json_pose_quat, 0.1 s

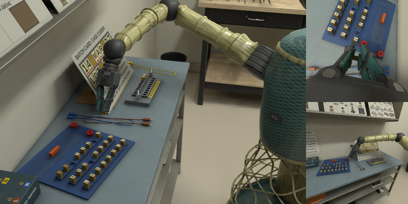R 777 -376 115, 42 32 -85, 61 -79 0, 15. Base. Camera 1295 830 939, -45 -72 -52, -85 53 1
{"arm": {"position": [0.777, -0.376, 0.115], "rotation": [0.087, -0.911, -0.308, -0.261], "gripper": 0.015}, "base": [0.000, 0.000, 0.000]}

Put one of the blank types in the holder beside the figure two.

{"arm": {"position": [0.733, -0.409, 0.117], "rotation": [0.091, -0.909, -0.316, -0.255], "gripper": 0.008}}
